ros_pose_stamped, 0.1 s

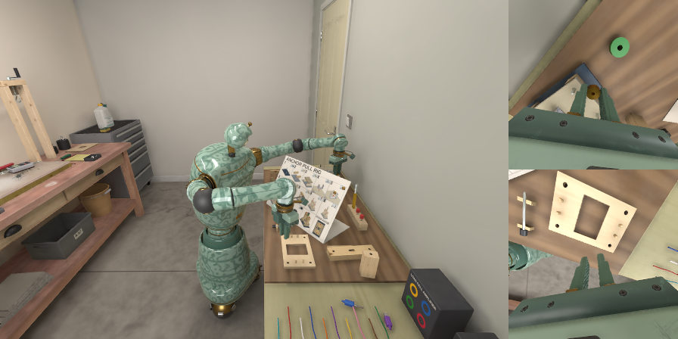R 586 -231 131, 0 0 -100, 91 -41 0, 17. L 596 463 112, 1 0 -100, -42 -91 -1, 22. Base. Camera 929 -913 765, -52 75 -41, 83 55 -5
right_pose: {position: {x: 0.5859, y: -0.2309, z: 0.1313}, orientation: {x: 0.839, y: 0.543, z: -0.001, w: 0.000}}
right_gripper: {position: 0.0169}
left_pose: {position: {x: 0.5962, y: 0.4634, z: 0.1120}, orientation: {x: -0.977, y: 0.213, z: -0.004, w: 0.002}}
left_gripper: {position: 0.0224}
base: {forward: 0.0000, left: 0.0000, turn_left: 0.000}

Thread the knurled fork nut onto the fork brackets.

right_pose: {position: {x: 0.5860, y: -0.2308, z: 0.1312}, orientation: {x: 0.839, y: 0.544, z: -0.001, w: 0.001}}
left_pose: {position: {x: 0.5589, y: 0.5074, z: 0.1272}, orientation: {x: -0.997, y: 0.079, z: -0.001, w: -0.002}}
left_gripper: {position: 0.0000}
base: {forward: -0.0001, left: 0.0001, turn_left: 0.000}
